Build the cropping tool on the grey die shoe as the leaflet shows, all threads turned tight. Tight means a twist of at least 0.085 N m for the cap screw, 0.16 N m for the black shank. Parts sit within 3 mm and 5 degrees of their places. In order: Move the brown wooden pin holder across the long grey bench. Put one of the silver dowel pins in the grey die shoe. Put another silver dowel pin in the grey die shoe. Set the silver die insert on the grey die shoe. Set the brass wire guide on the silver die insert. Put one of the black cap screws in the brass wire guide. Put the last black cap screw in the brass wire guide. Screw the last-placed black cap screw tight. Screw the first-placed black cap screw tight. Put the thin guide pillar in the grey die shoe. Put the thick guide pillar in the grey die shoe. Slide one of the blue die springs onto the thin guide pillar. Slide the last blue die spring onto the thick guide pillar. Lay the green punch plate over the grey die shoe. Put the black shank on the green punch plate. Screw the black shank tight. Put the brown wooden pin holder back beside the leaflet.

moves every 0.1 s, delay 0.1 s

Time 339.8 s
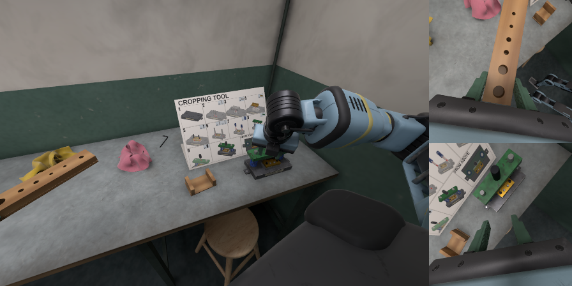C539 R547593348516591537593499463042e613554315 L390577293526587543584501446050e371568203 E468539

B502506482
B503509474
B503511467
B503513460
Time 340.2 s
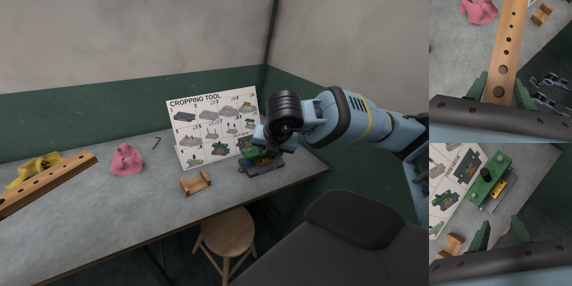C539 R547593348516591537593499463042e612554316 L390577293526587543584501446050e372568202 E468539

B504515454
B505517447
B506519441
B507521436
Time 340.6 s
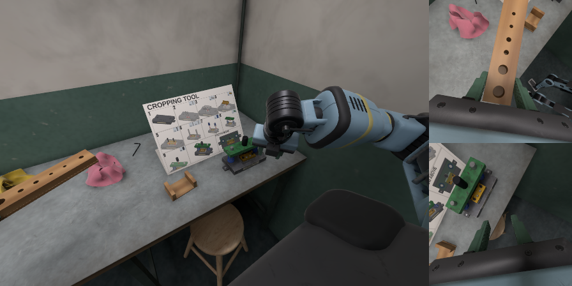C539 R547593348516591537593499463042e612554317 L390577293526587543584501446050e372568201 E468539

B508522432
L500499500 B508523427
B508524424
B508525421
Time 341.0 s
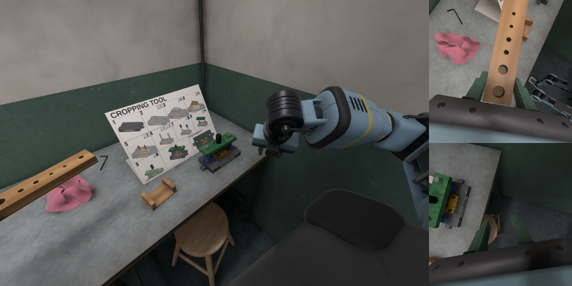C539 R547593348516591537593499463042e613554314 L390577293526587542584501446050e371568204 E468539

B508526420
B509527418
B509527417
B509526417
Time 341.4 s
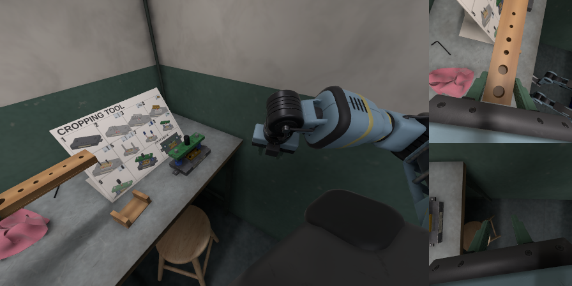C539 R547593348516591537593499463042e613554315 L390577293526587542584501446050e371568204 E468539

B509526417
B509526419
B508525422
B508524425
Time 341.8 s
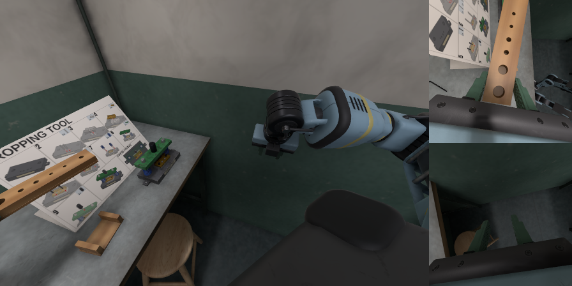C539 R547593348516591537593499463042e613554315 L390577293526587542584501446050e371568204 E468539

B508523428
B507522431
B506521436
B506519441
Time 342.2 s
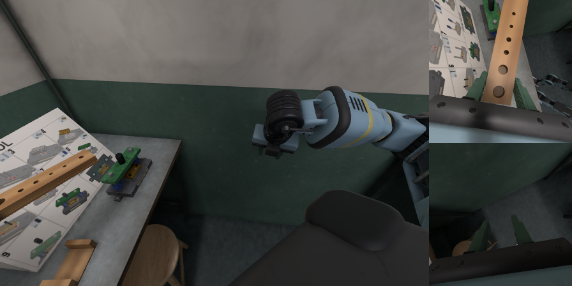C539 R547593348516591537593499463042e612554317 L390577293526587542584501446050e373568200 E468539

B506517447
B505515454
B504513460
B503510467
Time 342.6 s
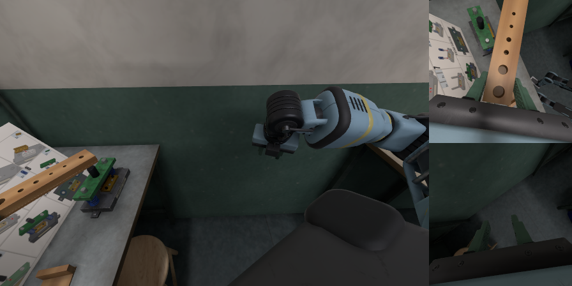C539 R547593348516591537593499463042e612554316 L390577293526587542584501446050e372568202 E468539

B502508474
B501506482
B501504489
hold
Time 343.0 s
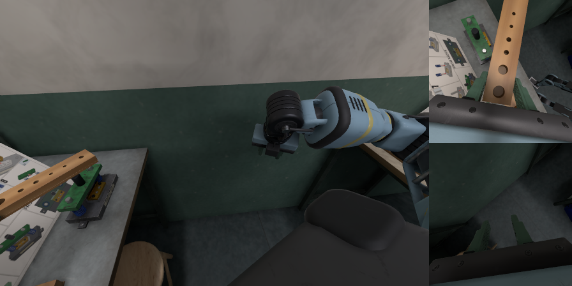C539 R547593348516591537593499463042e613554315 L390577293526587543584501446050e371568203 E468539

hold
hold
hold
hold
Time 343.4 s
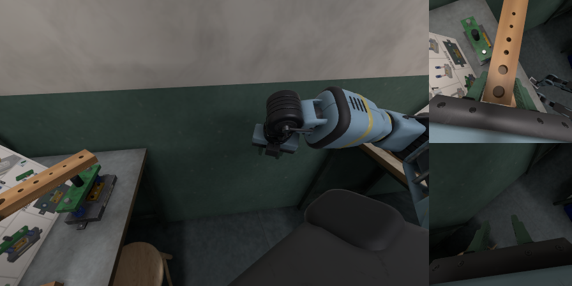C539 R547593348516591537593499463042e613554315 L390577293526587543584501446050e371568204 E468539

hold
E509499
E531497
E563494
E596491
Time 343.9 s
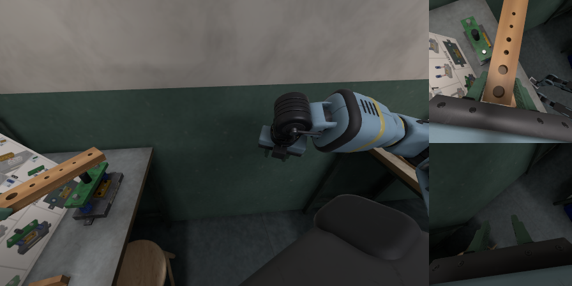C539 R560594342520591535589499453042e622554302 L398577305531587539578501437050e369568217 E474538

E624488
E643487
E652486
E651486
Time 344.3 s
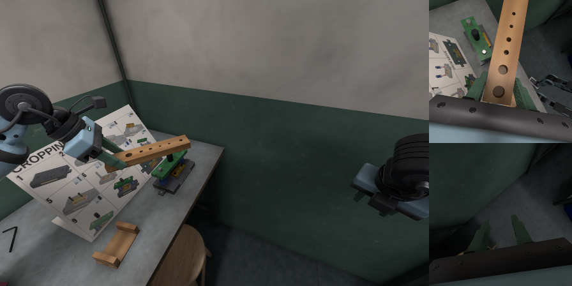C536 R611595290536591519549499413042e641556223 L455578347547587516531501405050e384569290 E507535

E640487
E619489
E589492
E554495
